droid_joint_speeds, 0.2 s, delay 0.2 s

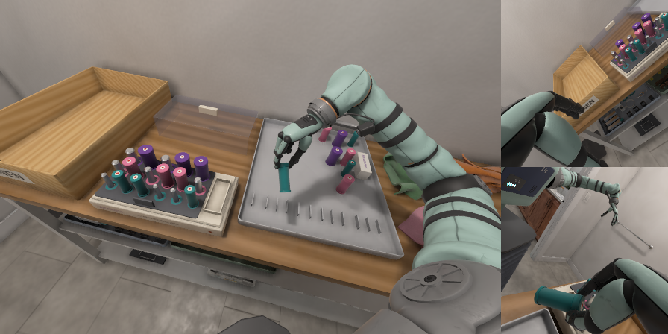R joints 31 73 2 112 -85 102 108, 395 -262 995, -14 27 -95, 13 96 25, 11, tips 13 22 104, 13 54 106, 5 37 53. L joints -24 102 57 99 141 -87 11, 439 431 1094, 0 0 -100, -87 50 0, 81, tips 13 10 103, 18 -89 104, 3 -90 105. Torso joints 182. Base. Head -27 37. Camera 176 -40 1299, 58 -36 -73, -44 -89 9

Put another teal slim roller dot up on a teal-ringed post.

[0.71, -0.46, -0.57, -0.06, -0.43, -0.20, -0.01, 1.00, 0.000, 0.000, 0.000, 0.000, 0.000, 0.000, 0.000, 0.000, 0.000, 0.01, 0.00, 0.03, -0.01, 0.02, -0.04, 0.03, 0.00, 0.000, 0.000, 0.000, 0.000, 0.000, 0.000, 0.000, 0.000, 0.000, -0.008, 0.000, 0.000, 0.00, 0.00, 0.00]
